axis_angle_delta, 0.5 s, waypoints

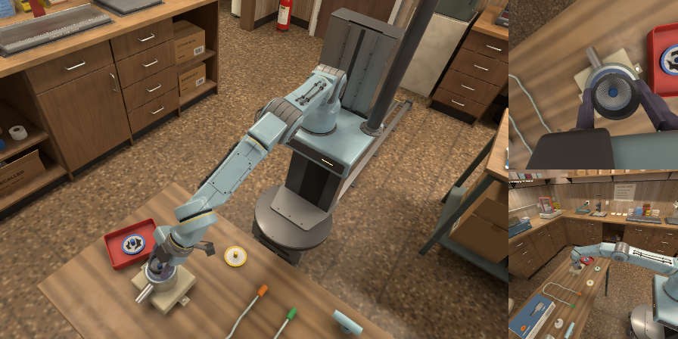R 862 27 921, 48 -15 -86, -30 -95 -1, 53. Base. Camera 1064 380 1706, -58 -37 -72, -61 79 9

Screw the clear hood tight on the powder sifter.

position: 0.5 -0.2 0.0; rotation: 0.00 -0.03 -1.00 10.9; gripper: 6.4
base: 0.0 0.0 0.0
